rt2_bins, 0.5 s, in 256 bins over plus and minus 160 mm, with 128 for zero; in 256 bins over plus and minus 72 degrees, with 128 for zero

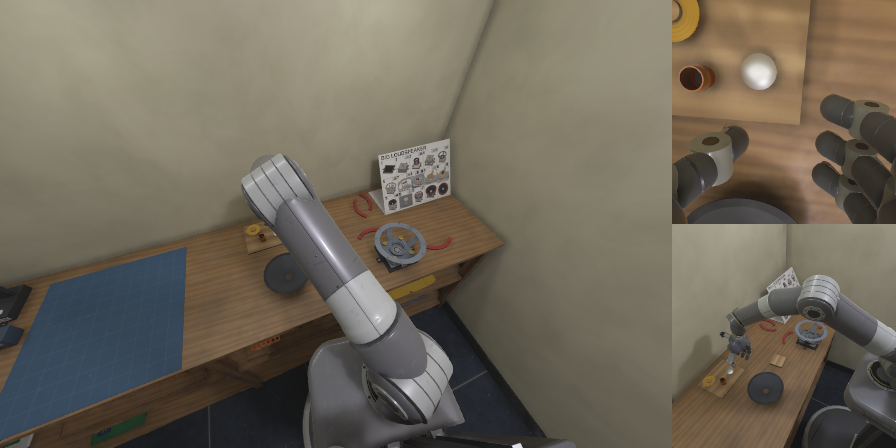R 698 231 118, 14 9 -99, 20 -98 -6, 52, tips 0 -40 176, 30 35 178, 0 35 178, -30 36 178. Base. Camera 17 141 865, 64 -13 -75, -20 -98 0

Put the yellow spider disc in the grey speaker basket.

0 172 212 111 125 121 129 168 128 126 129 128 130 128 128 131 128 128 131 128 128 128 128
